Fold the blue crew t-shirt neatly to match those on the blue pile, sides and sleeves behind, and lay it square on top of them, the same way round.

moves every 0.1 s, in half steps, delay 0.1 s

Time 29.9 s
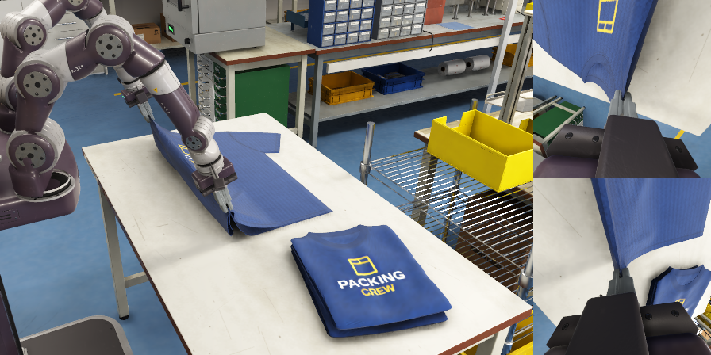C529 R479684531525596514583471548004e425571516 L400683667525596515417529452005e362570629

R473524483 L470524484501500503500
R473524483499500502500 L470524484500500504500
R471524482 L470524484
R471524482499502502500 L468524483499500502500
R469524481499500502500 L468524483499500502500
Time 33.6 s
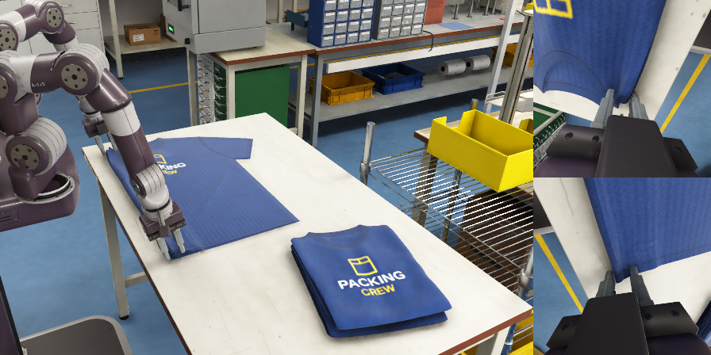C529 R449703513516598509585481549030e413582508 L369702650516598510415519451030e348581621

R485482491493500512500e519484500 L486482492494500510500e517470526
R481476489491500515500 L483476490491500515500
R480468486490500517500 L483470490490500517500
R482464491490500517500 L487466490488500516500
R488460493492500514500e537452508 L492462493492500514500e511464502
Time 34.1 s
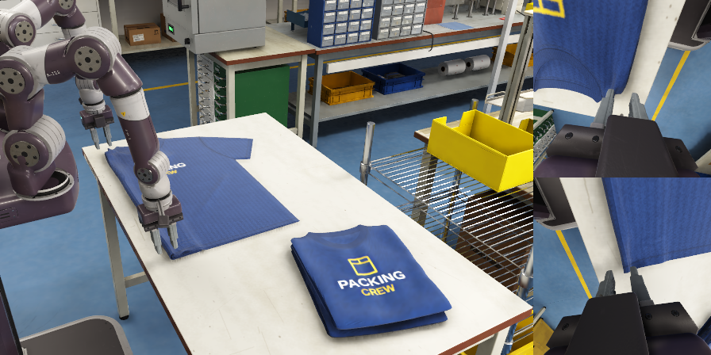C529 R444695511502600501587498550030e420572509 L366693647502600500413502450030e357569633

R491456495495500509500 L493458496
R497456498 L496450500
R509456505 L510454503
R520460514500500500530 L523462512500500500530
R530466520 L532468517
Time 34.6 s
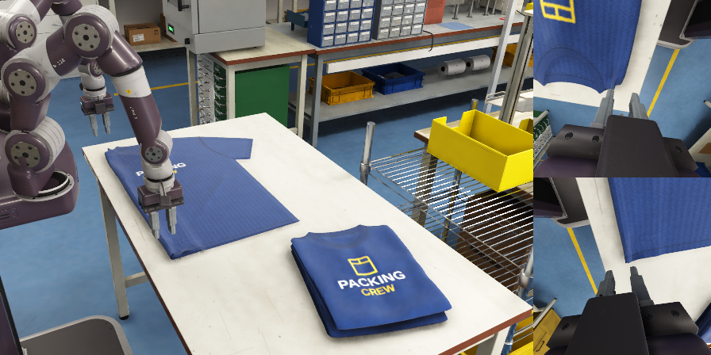C529 R447684513500600500587500550050e418563511 L368682649499600501413500450059e354562624

R533472522 L535472519
R533476522 L537474520498500499500
R534476521 L535476519
R534478521 L537480520
R536480522 L537482520
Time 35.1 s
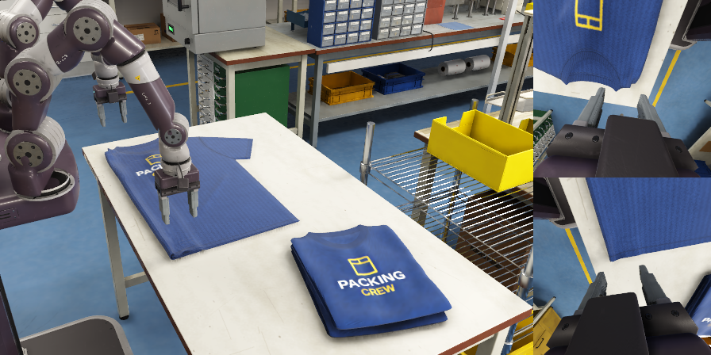C529 R457678519499600499587501550060e418562513 L379676655499600500413500450060e356561623

R538482523 L539480521
R538482523 L540482519
R536482522 L539482521
R536482522 L537484520
R538482523 L539482521
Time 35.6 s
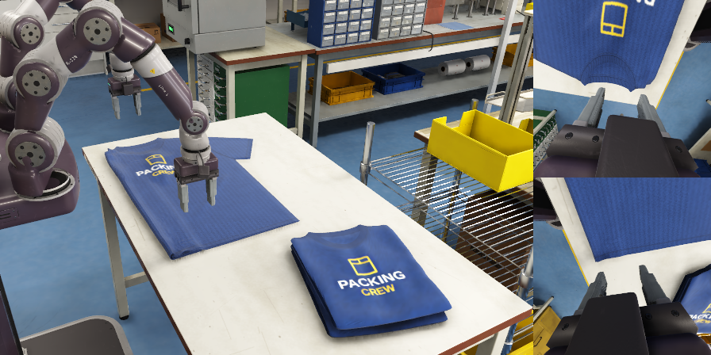C529 R468673525499600499587501550060e421563516 L389672660499600500413499450060e360562625

R538482523 L539484521
R538484523 L539484521
R538484523 L539484521
R536484522 L539484521
R536484522 L537484520
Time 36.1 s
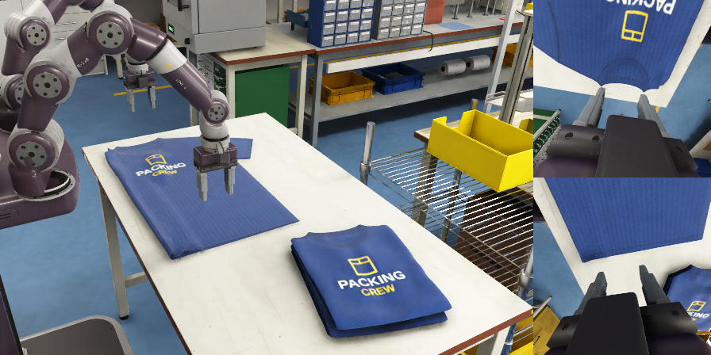C529 R477669531499600499587501550060e426566519 L399668666499600500413499450060e365565627

R536484522 L537484520
R534484521 L535484519
R531486519 L531486519
R526488515 L526488515
R519490511 L520490510
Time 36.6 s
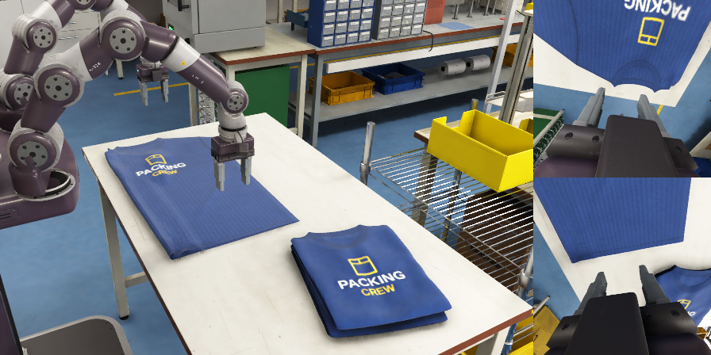C529 R487666537499600499587501550060e430569522 L409664672499600500413499450060e370569630

R514492508 L515492507
R510494503 L509494505
R503496502 L503498502
hold
hold
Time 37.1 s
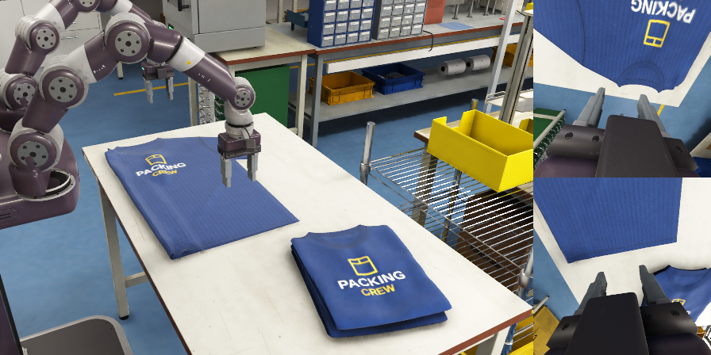C529 R489665538500600499587501550060e432570523 L411663673499600500413500450060e371570630

hold
B503500500
B513500500
B526500500
B534500500
B532500500
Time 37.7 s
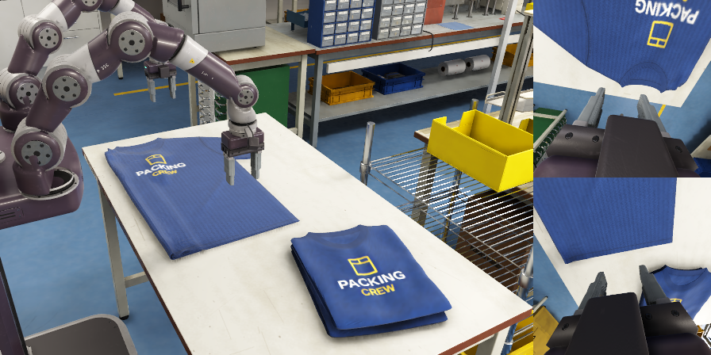C529 R497665542500600499587500550060e440570527 L419663677500600500413500450060e379570635

B521500500
hold
hold
hold
hold
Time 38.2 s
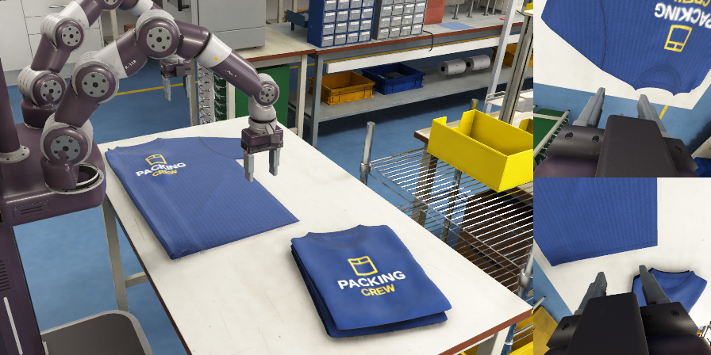C529 R501664544500600500587500550060e444570529 L423663679500600501413500450060e383569637

hold
L505502503
hold
hold
hold
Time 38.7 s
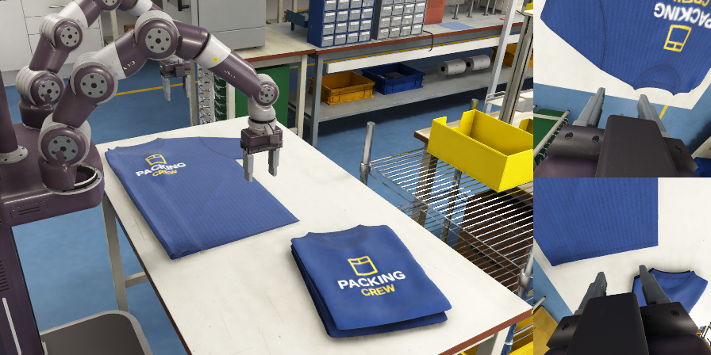C529 R502665545500600499587501550060e444570530 L424663680500600500413500450060e384570637

hold
R502506501 L500506500
R502514501 L500514500
R500528500 L498528499
R502540501 L498540499
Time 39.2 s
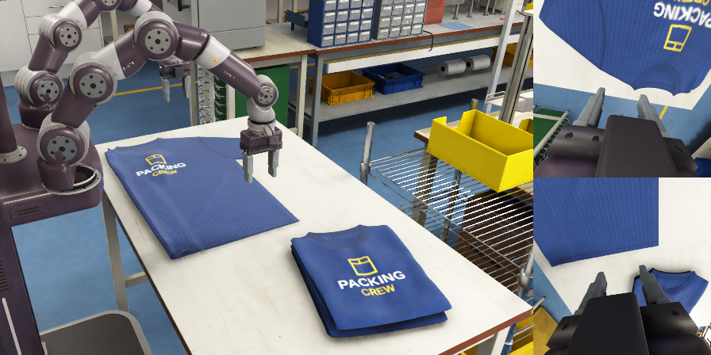C529 R502668545500600499587501550060e446572530 L424667680499600500413500450060e385571638

R505550503 L499550502
R504556505 L499556502
R504560505 L499560502
R505560503 L499560502
R505560503 L498560499
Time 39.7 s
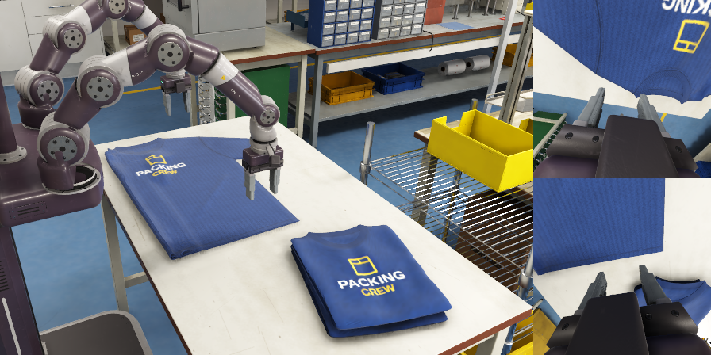C529 R504683547499600499587501550060e452581532 L424681681499600500413499450060e389580643

R505560503 L498560499
R505560503 L500560500
R505558503501500498500 L499558502
R504552505 L499552502
R505544503 L499544502
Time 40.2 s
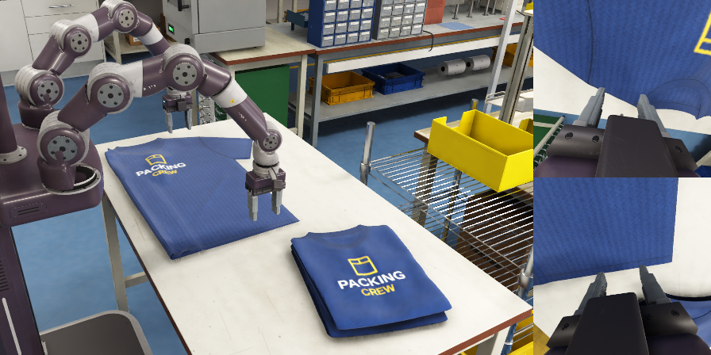C529 R505699548499600500587501550060e458592534 L425698681499600500413499450060e393590647

R502530501 L498532499
R500518500 L498518499
L498506499
R498500499
hold
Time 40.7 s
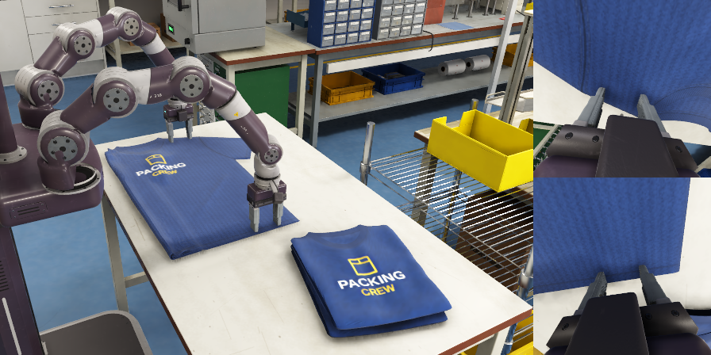C529 R506706548500600500587500550060e460596535 L425704681500600500413500450060e394594649

hold
R498500499 L498500499
R498502499 L498502499
R498504499 L498504499
R500504500 L499504497
R498504499 L499504497
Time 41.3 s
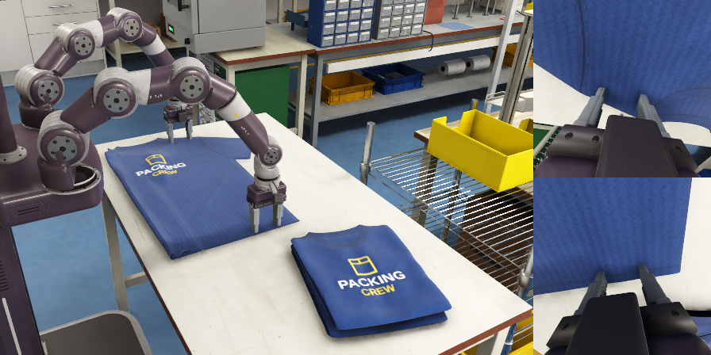C529 R506707548500600500587500550060e460597535 L425705681500600500413500450060e394595649

R498504499 L498504499
R498504499 L498504499
R498504499
hold
hold
R498506499
R498504499
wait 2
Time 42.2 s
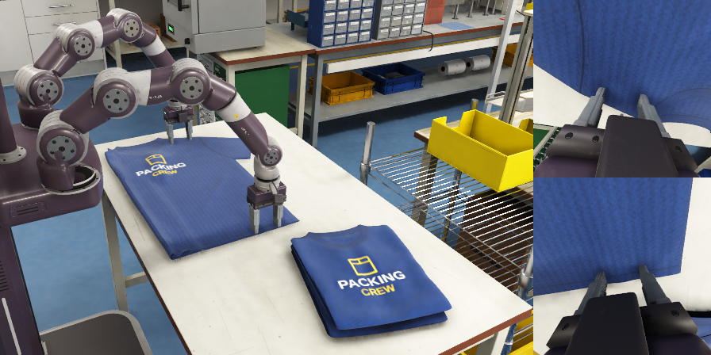C529 R506707548500600500587500550060e460597535 L425705681499600500413500450060e395595649

R498504499502500501497 L497504498500500500496
R497504498
R495504497500500500495 L495504497501500498495
R493504496 L493502496
R491504495500500500496 L493504496500500500496
R491504495 L493504496
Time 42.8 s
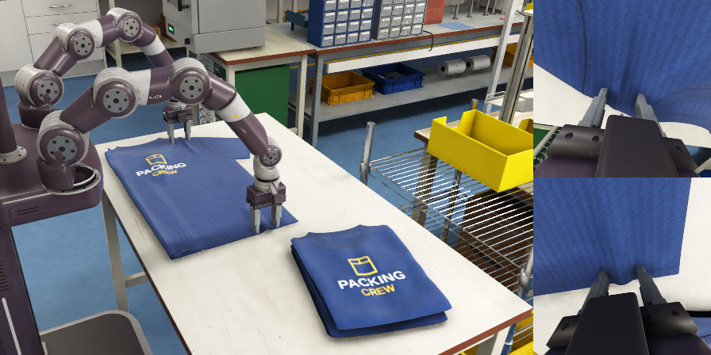C529 R506707548500600500587500550048e460597535 L424705681500600500413500450048e394594649

R491504495499500502496 L493504496500500500497
L493504496
R493504496500500500496 L493504496500500500496
R491504495 L493504496
R491504495502500501496 L493504496500500500496
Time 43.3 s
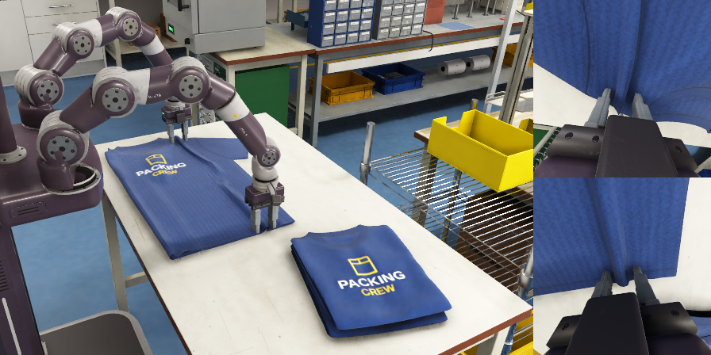C529 R504707547501600500587500550040e460596535 L423705680500600500413500450040e394594649

L493504496
R492504498499500502496 L493502496500500500496
R490504497 L493504496
R491504495500500500496 L493504496500500500496
R491504495 L491504495
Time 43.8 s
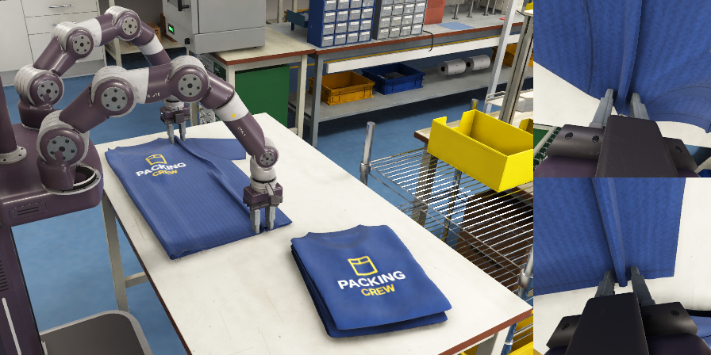C529 R503707547500600500587500550028e459595534 L422705680500600500413500450028e393593649

R492504498500500500496 L493504496500500500496
R492504498 L493504496
R493504496499500502496 L493504496500500500496
R491504495 L491504495
R493506496502500501495 L493504496500498500496
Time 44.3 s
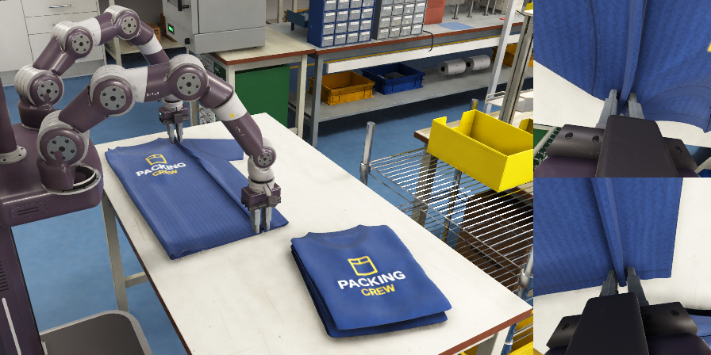C529 R502707546500600500587500550021e459595534 L421705679500600500413500450020e393592648

R490504497 L493504496
R490504497499500502496 L493504496500500500496
R493504496 L491504495
R493504496500500500494 L493504496500500500494
R490504494500500500494 L491504495499500502494
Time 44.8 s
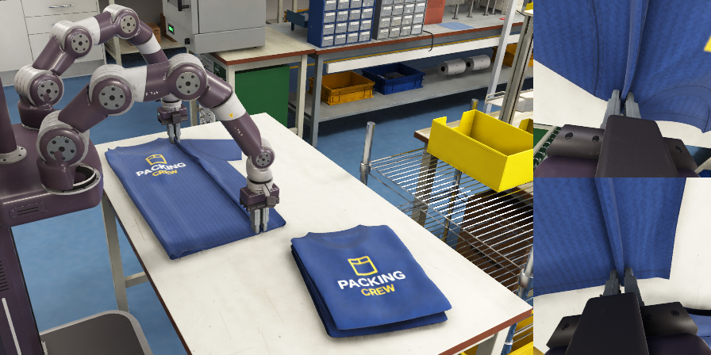C529 R501707546500600500587500550005e459594534 L420705678500600500413500450005e392592648

hold
L493504496
R494504499
L495504497500500500490
hold
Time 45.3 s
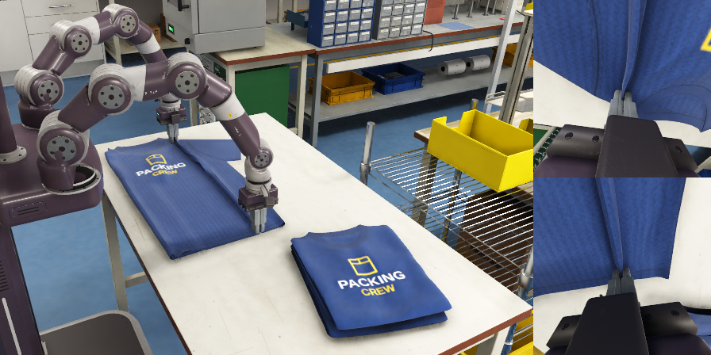C529 R501707545501600500587499550005e458594533 L419705678500600500413500450004e392592648

hold
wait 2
R494504499501500503500
R494502499 L495502497498498499500
R493498496 L495496497
R493492496 L493492496
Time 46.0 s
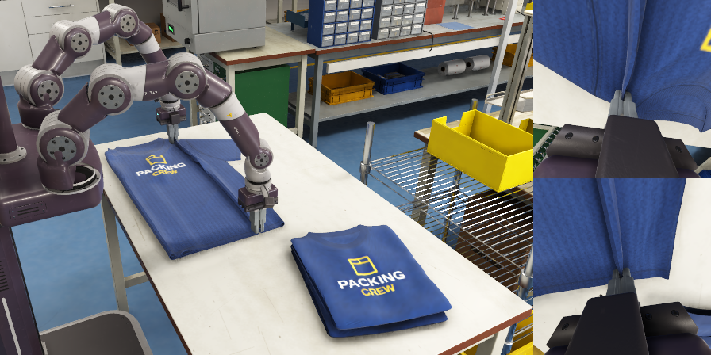C529 R500707545500600500587500550005e458593533 L419705678500600500414500450004e392591648

R493486496 L492486498
R491480495 L492480498
R490476494 L490476494
R488472493 L488472493
R488470493 L487468494
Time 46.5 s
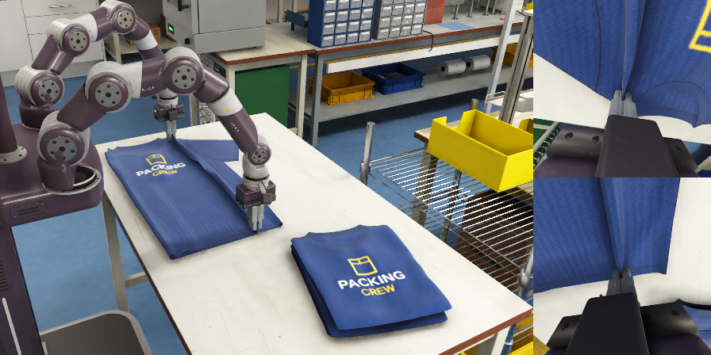C529 R498701544500600500587500550005e456588532 L417700677501600500414500450004e389586646

R486468492 L485466493
R483464490 L485466491
R481464489 L483466490
R481466489 L481466489
R479468488 L478466489
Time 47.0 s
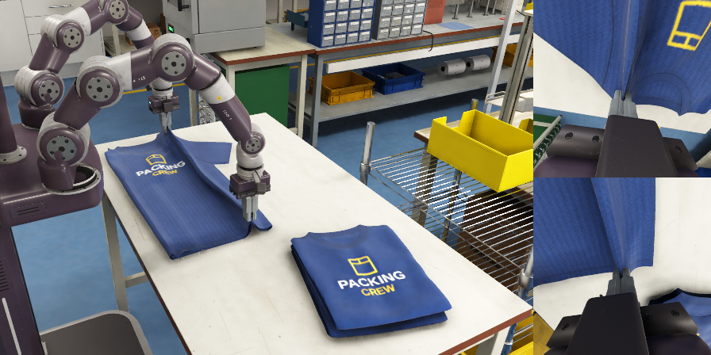C529 R494692541500600500587500550005e451580530 L413691674501600500414500450004e385578643

R479468488 L478468489
R478468487499500502500 L479468488
R478468487 L478468487
R478468487 L477468488
R478470487 L477470488
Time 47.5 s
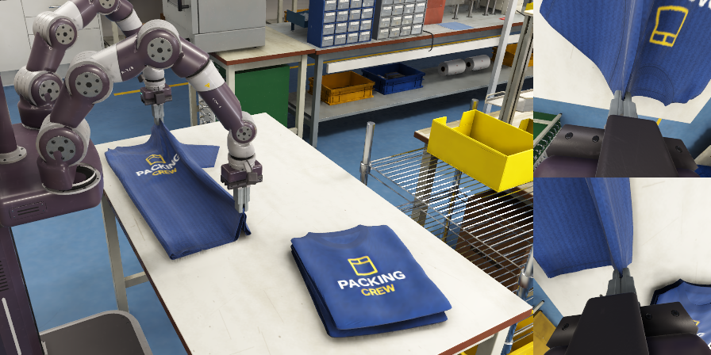C529 R488684538499600500587501550005e444572528 L407682671501600500414501450004e379571638

R476470486 L478470487
R476470486 L478470487
R476470486 L475468487
R476470486 L475470487
R476470486 L475470487
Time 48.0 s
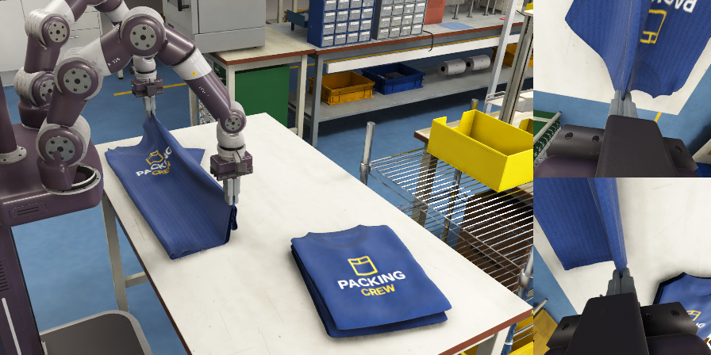C529 R482676534499600500587500550005e437566525 L401675668501600500414501450004e373564633

R476472486 L476470486
R476472486 L476470486
R474470485 L475472487
R474470485 L473472486
R476472486 L474472485
